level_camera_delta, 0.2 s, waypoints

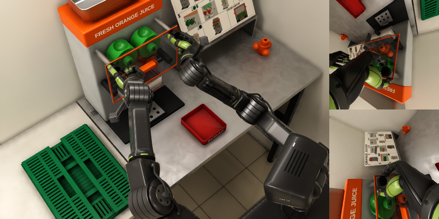R 20 900 995, -63 0 78, 68 50 54, 46, tips 15 16 124, 24 77 125, 6 77 125, -10 40 66, -21 39 60. L -180 900 837, -63 0 78, -45 -82 -36, 45, tips 15 -17 124, 24 -77 125, 6 -77 125, -10 -40 66, -21 -39 60. Base. Camera 1305, -2 80 60, 100 2 0

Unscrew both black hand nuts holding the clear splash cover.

R500500500500500500493t500507500i500493500m500493500r500500499l500500500 L501500500500500500493t500493500i500507500m500508500r500500500l499500500 B500500500
